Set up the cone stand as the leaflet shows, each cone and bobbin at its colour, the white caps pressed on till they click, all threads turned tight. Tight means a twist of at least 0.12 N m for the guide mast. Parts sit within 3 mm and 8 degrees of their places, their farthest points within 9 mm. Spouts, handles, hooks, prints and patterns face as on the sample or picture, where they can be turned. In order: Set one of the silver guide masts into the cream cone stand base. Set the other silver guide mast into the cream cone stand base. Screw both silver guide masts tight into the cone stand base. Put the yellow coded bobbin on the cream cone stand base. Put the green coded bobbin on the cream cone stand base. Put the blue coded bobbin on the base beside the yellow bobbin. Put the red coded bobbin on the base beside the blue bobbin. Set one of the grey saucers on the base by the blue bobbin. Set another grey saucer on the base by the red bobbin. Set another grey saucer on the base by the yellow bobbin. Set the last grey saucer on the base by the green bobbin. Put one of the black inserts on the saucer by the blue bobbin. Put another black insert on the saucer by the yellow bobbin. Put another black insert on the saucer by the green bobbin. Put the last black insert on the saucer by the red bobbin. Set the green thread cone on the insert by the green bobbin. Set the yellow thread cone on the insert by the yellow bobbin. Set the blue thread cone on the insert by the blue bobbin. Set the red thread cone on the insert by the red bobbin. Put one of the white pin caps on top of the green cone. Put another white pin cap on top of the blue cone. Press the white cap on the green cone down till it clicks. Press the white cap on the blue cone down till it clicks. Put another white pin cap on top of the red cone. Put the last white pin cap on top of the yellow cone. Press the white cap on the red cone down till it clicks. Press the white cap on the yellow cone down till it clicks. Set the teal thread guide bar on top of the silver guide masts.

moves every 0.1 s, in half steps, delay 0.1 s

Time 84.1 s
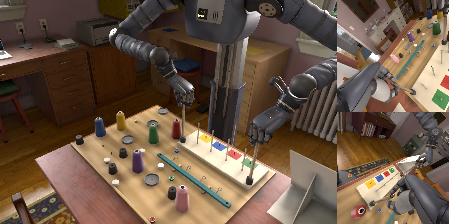C531 R516630480499600500593501464007t515531624i515563625m507543574r490540566l478540559e444580547 L574630418500600501591500542006t515468624i516438626m507457567r490459560l478460555e661571470

R501502498501400498500 L498504499498400499500t500501501m500501503r500499503e419622597
R500502500502400501500 L498504499500398500500m500501503r500500503l500500502
R500502500500398500500 L498504501501398498500m500500502l500500502
R500502500500398500500 L498502501501400498500m500500502r500500502
